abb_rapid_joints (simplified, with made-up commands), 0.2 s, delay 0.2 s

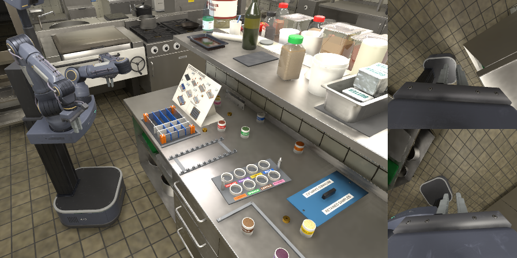R joints 75 -16 35 115 -6 65 -21, 260 -399 253, 1 0 -100, -29 -96 0, 18. L joints -8 81 -111 131 81 83 -46, 206 429 77, 0 0 -100, 99 -17 0, 18. Torso joints 580. Base. Camera 796 -1464 1009, 3 81 -59, 100 -4 0
T_ROB_R: MoveAbsJ [74.7,-16.3,34.6,115.5,-6.3,64.7,-21.0], v10, fine, tool0;
T_ROB_R: g_MoveTo 18.0;
T_ROB_L: MoveAbsJ [-7.7,80.7,-111.3,131.2,80.9,83.1,-46.5], v10, fine, tool0;
T_ROB_L: g_MoveTo 17.9;
Set_torso [580.0];
Set_base [0.0,0.0,0.0];

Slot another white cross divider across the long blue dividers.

T_ROB_R: MoveAbsJ [74.6,-16.6,34.2,115.6,-6.1,64.8,-21.4], v150, fine, tool0;
T_ROB_L: MoveAbsJ [-7.5,80.5,-111.4,131.3,80.9,83.1,-46.8], v30, fine, tool0;
Set_base [-14.6,16.9,-2.7];
